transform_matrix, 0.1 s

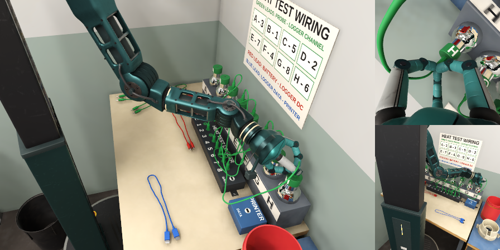R 451 -481 222, 58 -57 -58, 42 82 -39, 0, tips 0 -10 138, 4 2 134, -9 5 138. Base. Camera -55 -745 797, 39 65 -65, 86 -51 1
matrix: -0.698 0.415 0.584 0.451 0.010 0.820 -0.572 -0.481 -0.716 -0.393 -0.576 0.222; gripper: 0.000; thumb: 0.000 -0.010 0.138; index: 0.004 0.002 0.134; middle: -0.009 0.005 0.138
base: 0.000 0.000 0.000

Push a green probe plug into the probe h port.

matrix: -0.705 0.411 0.578 0.451 0.017 0.824 -0.566 -0.481 -0.709 -0.389 -0.588 0.214; gripper: 0.019; thumb: 0.000 0.012 0.118; index: -0.018 -0.010 0.111; middle: 0.018 -0.011 0.108
